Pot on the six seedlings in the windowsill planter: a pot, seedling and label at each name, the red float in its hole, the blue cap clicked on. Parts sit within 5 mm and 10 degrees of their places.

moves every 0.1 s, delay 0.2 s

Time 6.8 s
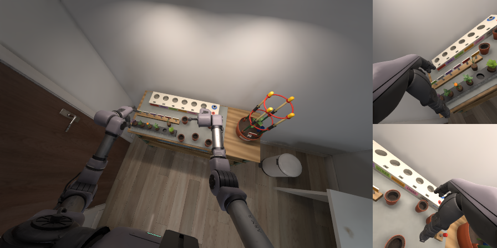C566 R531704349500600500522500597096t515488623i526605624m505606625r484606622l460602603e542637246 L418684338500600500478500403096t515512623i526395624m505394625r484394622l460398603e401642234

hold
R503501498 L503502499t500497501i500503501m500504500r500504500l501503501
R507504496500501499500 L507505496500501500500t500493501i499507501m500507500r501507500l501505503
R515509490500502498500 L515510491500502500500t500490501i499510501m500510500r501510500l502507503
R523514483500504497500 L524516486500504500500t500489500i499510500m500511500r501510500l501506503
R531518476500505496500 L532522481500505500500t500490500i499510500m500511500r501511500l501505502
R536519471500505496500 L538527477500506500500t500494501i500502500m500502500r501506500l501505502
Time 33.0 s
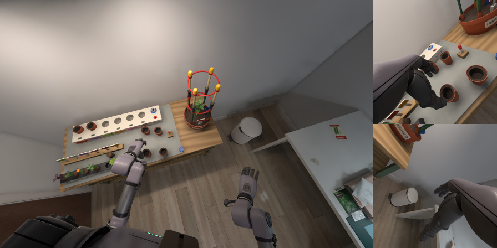C566 R581688248555583511512479597096t515488623i526605624m505606625r484606622l460602603e565630140 L432691290500600500502500400066t515494625i524412625m505412626r486412622l463412609e424644185

hold
hold
L500506500
L500512500
L500522500
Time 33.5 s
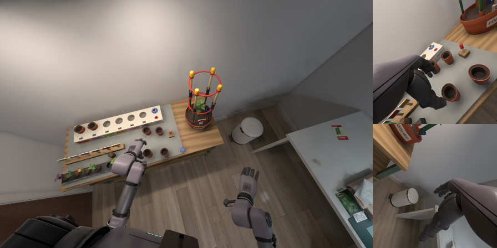C566 R582688248555583511512479597096t515488623i526605624m505606625r484606622l460602603e566630140 L433691290500600500502500400066t515494625i524412625m505412626r486412622l463412609e424644185

L500528500
L500532500
L500532501t500499500i500502500m500502500r500501500l500502500
L500529501t500496500i499506500m500505500r500505500l501505500
L500523500
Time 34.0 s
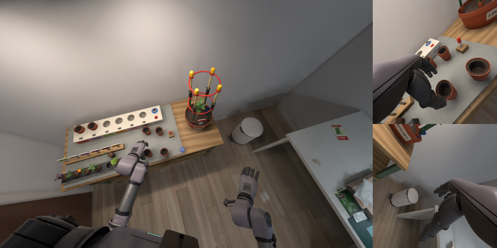C566 R582688248555583511512479597096t515488623i526605624m505606625r484606622l460602603e566630140 L433704290500600500502500400066t515494625i524412625m505412626r486412622l463412609e425645186

L500514499t500496500i499505500m500505500r500505500l501504500
Lt500496500i500505500m500505500r500505500l501504500
Lt500496500i500505500m500505500r500505500l501504500
Lt500496500i500505500m500505500r500505500l501504500
Lt500499500i500501500m500501500r500506500l501505500
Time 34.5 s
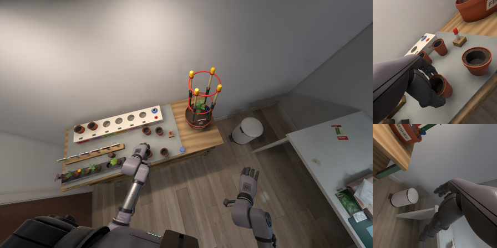C566 R582688248555583511512479597096t515488623i526605624m505606625r484606622l460602603e566630140 L433712290500600500502500400054t515489625i523420625m505420626r486419622l465420610e426645187

Lt500494500i500502500
Lt501489499i500504500m500502499
Lt501486499i500506500m500503499l500501500
Li499507499m500504499
Lt501487499i499509499m500507499r500502500l501503500
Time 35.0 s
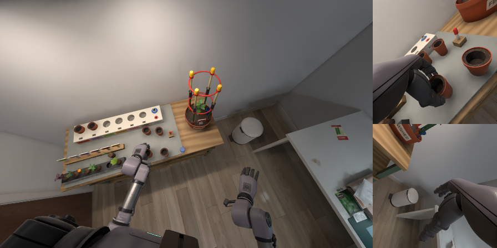C566 R582688248555583511512479597096t515488623i526605624m505606625r484606622l460602603e566630140 L433712290500600500502500400052t515488625i523421626m505420626r487426622l466425609e426645187

L500500501
Lr500502500
Lt501486498m500506499
hold
hold
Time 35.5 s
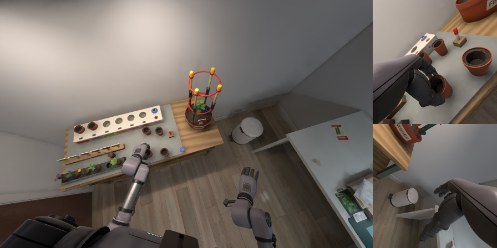C566 R582688248555583511512479597096t515488623i526605624m505606625r484606622l460602603e566630140 L433712290500600500502500400051t515487625i523422626m505421626r487428622l467428609e426645187

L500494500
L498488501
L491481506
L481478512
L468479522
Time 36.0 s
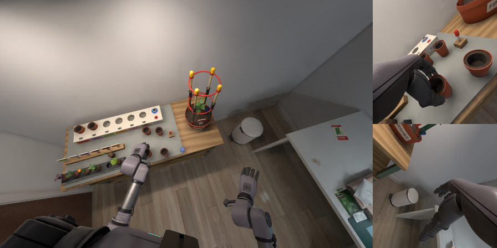C566 R582688248555583511512479597096t515488623i526605624m505606625r484606622l460602603e566630140 L432708291500600500502500400051t515487624i523421626m505421626r487428622l467428609e424645187

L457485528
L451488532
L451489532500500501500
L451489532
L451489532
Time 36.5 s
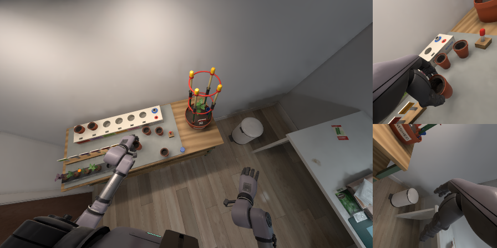C566 R582688248555583511512479597096t515488623i526605624m505606625r484606622l460602603e566630140 L411700305500600500502500400051t515487624i523421626m505421626r487428622l467428609e394639201

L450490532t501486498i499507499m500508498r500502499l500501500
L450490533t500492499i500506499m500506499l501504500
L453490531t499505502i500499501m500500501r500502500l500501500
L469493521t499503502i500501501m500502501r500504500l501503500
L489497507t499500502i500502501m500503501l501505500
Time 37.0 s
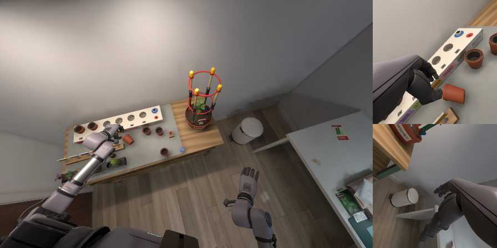C566 R582688248555583511512479597096t515488623i526605624m505606625r484606622l460602603e566630140 L386694321500600500502500400027t516473623i522432625m505430624r487430621l467430610e374625219

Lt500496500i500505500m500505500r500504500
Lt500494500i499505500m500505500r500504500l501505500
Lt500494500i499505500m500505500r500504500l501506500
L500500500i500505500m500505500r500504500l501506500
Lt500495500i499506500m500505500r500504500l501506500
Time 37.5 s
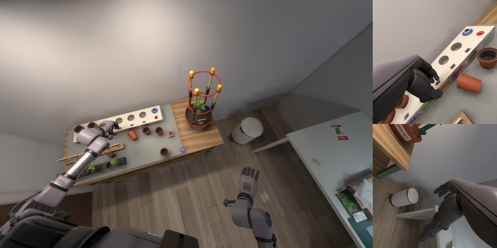C566 R582688248555583511512479597096t515488623i526605624m505606625r484606622l460602603e566630140 L383694323499600500502500400020t515470625i522436626m505435625r488436621l469437610e372623221

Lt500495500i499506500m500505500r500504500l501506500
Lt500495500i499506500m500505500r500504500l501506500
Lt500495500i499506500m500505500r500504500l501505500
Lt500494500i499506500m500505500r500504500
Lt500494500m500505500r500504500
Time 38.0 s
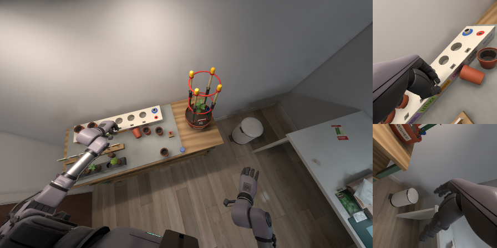C566 R582688248555583511512479597096t515488623i526605624m505606625r484606622l460602603e566630140 L383694323499600500502500400004t515463625i521445626m505443625r488442621l471446610e372623221

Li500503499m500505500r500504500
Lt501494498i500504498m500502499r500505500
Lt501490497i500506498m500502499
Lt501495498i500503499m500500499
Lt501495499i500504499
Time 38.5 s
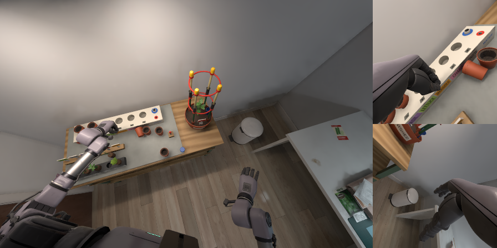C566 R582688248555583511512479597096t515488623i526605624m505606625r484606622l460602603e566630140 L383694323499600500502500400000t515458624i521448626m505448625r489449621l471448610e372623221

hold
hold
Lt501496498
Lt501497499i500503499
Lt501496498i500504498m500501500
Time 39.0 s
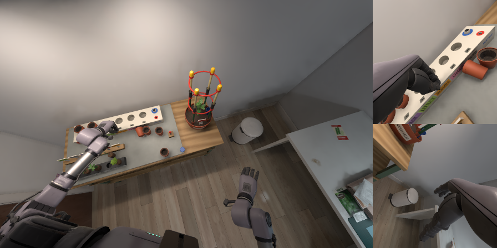C566 R582688248555583511512479597096t515488623i526605624m505606625r484606622l460602603e566630140 L383694323499600500502500400000t515457625i521448626m505448625r489449621l471448610e372623221

Lt501495498
Lt500497499i500501500
Lt500509502i501488503m500492502r500503497l500501499
Lt499526503i503472503m500477504r501514483l502510493
Lt501540502i504459500m500457502r501516462l504520475
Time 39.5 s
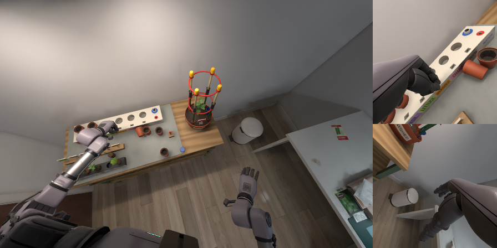C566 R582688248555583511512479597096t515488623i526605624m505606625r484606622l460602603e566630140 L383694323499600500502500400000t514459624i521445627m505447625r489450621l471448609e372623221

Lt501543498i504459497m500457499r500508455l502515459
Lt501531496m500472498r499497465l500503460
Lt500518496m500485497
Li501492498
Lr500499498l500499498
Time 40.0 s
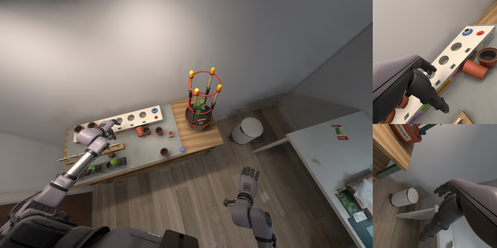C566 R582688248555583511512479597096t515488623i526605624m505606625r484606622l460602603e566630140 L383694323499600500502500400096t515509624i525399626m505397627r489461568l473464562e372623221

L502500501500501500500t500495501i500502500m500503499
L506501501500503500500t500491502i499507501m500507500
L514503503500506500500t500489501i499510501m500510500
L523505504500510500500t500489500i499510500m500510500
L532506507500513499500t500491500i499509500m500511500
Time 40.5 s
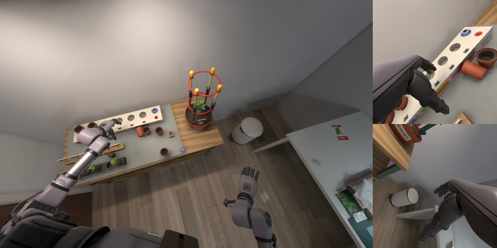C566 R582688248555583511512479597096t515488623i526605624m505606625r484606622l460602603e566630140 L385694324499600500498500400087t515504625i525403626m505400625r489460566l473463560e374625221

L538508508500516499500t500499500i500500499m500502500
L542509509500518500500t500493500i500503500m500505500r500499498l500499498
L543509509500519500500t500498500i500502500m500502500r500499500l500499500
L543508509500518500500i500502500m500502500
L543509508500518500500t500494500i500505500m500504500r500500499l500500499
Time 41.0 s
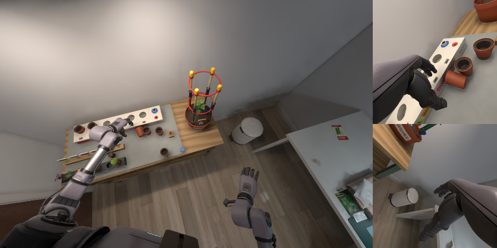C566 R582688248555583511512479597096t515488623i526605624m505606625r484606622l460602603e565630140 L405698328500600500470500405067t515493625i524411625m505411625r489460565l473462559e387637225

L541510508500518500500t500499500i500501500m500501500r500501500l500501500
L536511507500516500500t500494500i500503500m500504500r500500499l500500499
L527511506500512499500t500504500i500498500m500499500r500500501l500500501
L517510503499507499500i500499500
L508508501499504500500
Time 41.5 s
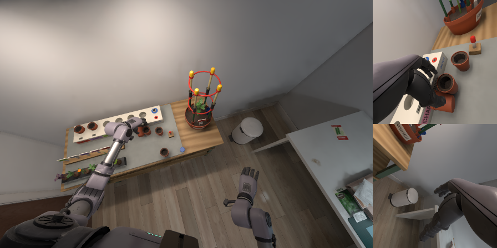C566 R582688248555583511512479597096t515488623i526605624m505606625r484606622l460602603e565630140 L424703331500600500444500417061t515490625i524414625m505414625r489460565l473462559e403645232

hold
hold
hold
L500503500
L500507500501499500500i500501500m500502500
L501513500t500496500i500505500m500505500
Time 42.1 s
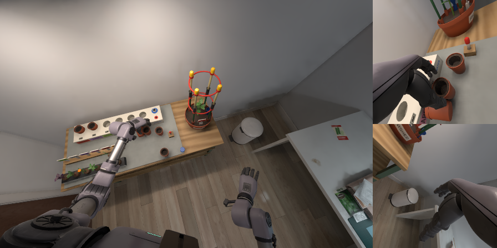C566 R582688248555583511512479597096t515488623i526605624m505606625r484606622l460602603e566630140 L426706332500600500441500419067t515494625i524413625m505412625r489460566l473462560e406646233

L500517500
L500512500i500505500m500505500
Lt500497500i500505500m500505500
Lt500497500i500505500m500505500
Lt500497500i500505500m500505500
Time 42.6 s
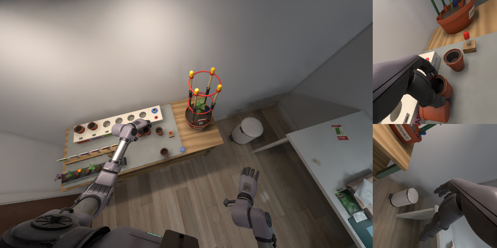C566 R582688248555583511512479597096t515488623i526605624m505606625r484606622l460602603e566630140 L426711332500600501442500419058t515491625i524418625m505418625r489460566l473462560e408647234

Lt500501500i500501500m500505500
Lt500499500i500501500m500501500
Lt500492499i500503499m500502499r500500499l500500499
Lt501486499i500506499m500503499r500500497l500500497
Lt501486499m500505499
Lt501486499i499508500m500507499r500500497
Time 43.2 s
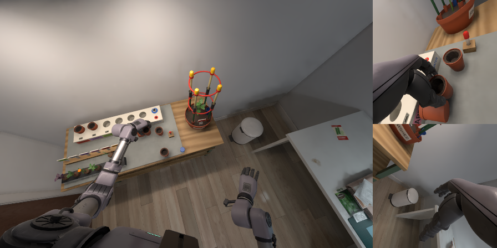C566 R582688248555583511512479597096t515488623i526605624m505606625r484606622l460602603e566630140 L426711332500600500442500419052t515489624i523422625m505422625r489460566l473462559e408647234

Lr500500497l500500498
L500496501i499509499m500507498l500500498
L500490500r500500497l500500498
L500479500l500500498
L499470500i499507499m500506499r500499497l500499498
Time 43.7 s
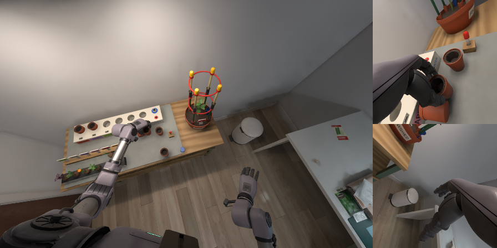C566 R582688248555583511512479597096t515488623i526605624m505606625r484606622l460602603e566630140 L426710332500600500442500418051t515488625i523423626m505423625r489460561l473462555e407647234

L495462502500499500500
L489461502500498500500r500499498l500499498
L475471504500494500500
L460482507500490500500r500499498l500499498
L450492508500488500500
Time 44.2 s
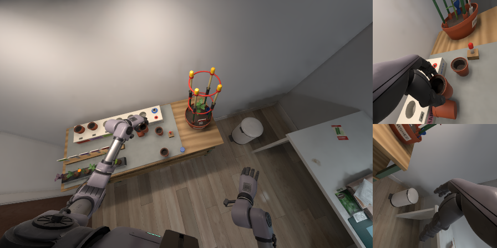C566 R582688248555583511512479597096t515488623i526605624m505606625r484606622l460602603e566630140 L423694332500600501444500417051t515489625i523423625m505423625r488458557l473461552e397642232

L446496509500487500500
L445498509500487500500
L445498509500486500500
L446498509500487501500
L445498509500486501500
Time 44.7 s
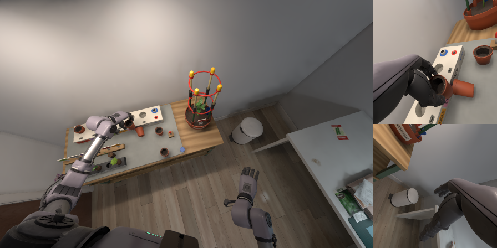C566 R582688248555583511512479597096t515488623i526605624m505606625r484606622l460602603e566630140 L397691337500600500463500407051t515489625i523423625m505423625r488458556l472460551e380630234

L446498509501487501500
L445498509501486501500
L446499509500487501500
L449500509500487501500
L457505507500489501500
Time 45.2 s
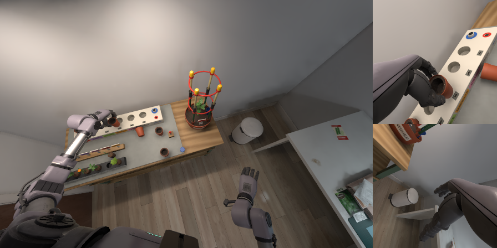C566 R582688248555583511512479597096t515488623i526605624m505606625r484606622l460602603e566630140 L369690341499600501487500401051t515489625i523423625m505423625r488458555l472460551e373622239

L466511505501491501500
L479513503
L490512502500498500500
hold
hold
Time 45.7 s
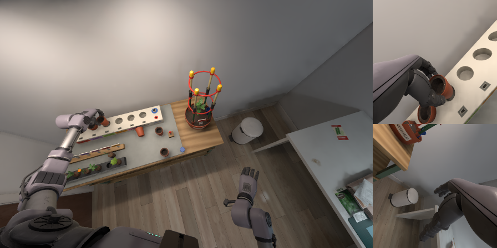C566 R582688248555583511512479597096t515488623i526605624m505606625r484606622l460602603e566630140 L351693344498600501502501400051t515489625i523423625m505423625r488458555l472460551e376622246

L500500500500500501500
hold
hold
hold
hold
